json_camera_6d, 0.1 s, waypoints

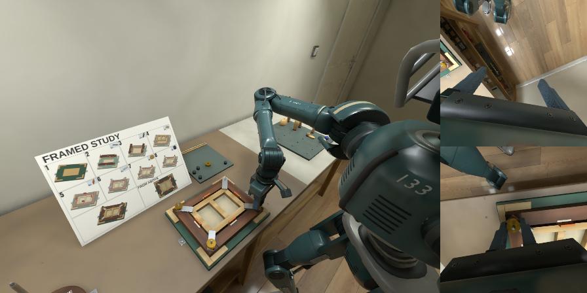R 140 207 716, -6 82 57, -66 39 -64, 27. L 109 308 228, -6 82 57, 3 57 -82, 110. Base. Camera 1432, 6 -82 -57
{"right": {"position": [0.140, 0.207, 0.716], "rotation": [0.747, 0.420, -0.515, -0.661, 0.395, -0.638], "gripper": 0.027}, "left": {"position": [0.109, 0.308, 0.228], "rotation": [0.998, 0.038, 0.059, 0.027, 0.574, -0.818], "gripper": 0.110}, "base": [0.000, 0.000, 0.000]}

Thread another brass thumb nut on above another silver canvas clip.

{"right": {"position": [0.140, 0.207, 0.717], "rotation": [0.317, 0.561, -0.765, -0.946, 0.133, -0.294], "gripper": 0.015}, "left": {"position": [0.109, 0.308, 0.228], "rotation": [0.998, 0.038, 0.059, 0.026, 0.575, -0.818], "gripper": 0.110}, "base": [0.000, 0.000, 0.000]}
